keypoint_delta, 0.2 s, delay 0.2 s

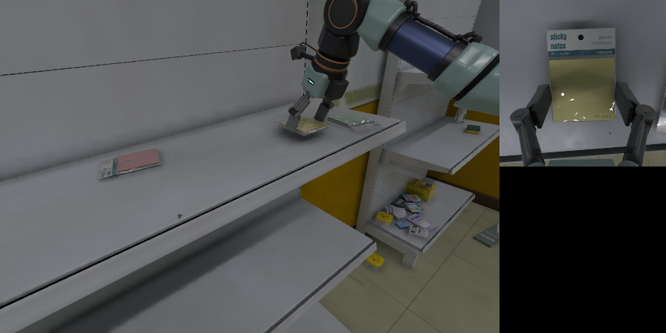R 119 188 556, -22 92 34, 84 -1 55, 77. Base. Camera 1357, -3 47 88, 100 6 0

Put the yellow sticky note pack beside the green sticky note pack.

R508519490506500496483501494 B500500500
